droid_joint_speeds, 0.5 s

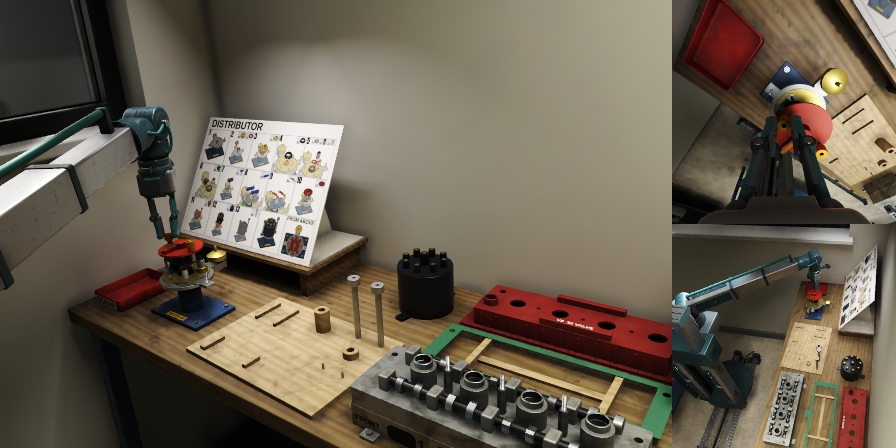R joints 62 99 172 172 0 -98 164, 421 -703 186, 0 0 -100, -72 -69 0, 18. Torso joints 654. Base. Camera -609 -66 587, 62 -71 -34, -77 -63 -8

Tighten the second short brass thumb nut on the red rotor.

[0.00, 0.01, 0.000, 0.000, -0.01, -0.01, -1.92, 0.66, 0.000, 0.000, 0.000, 0.000]
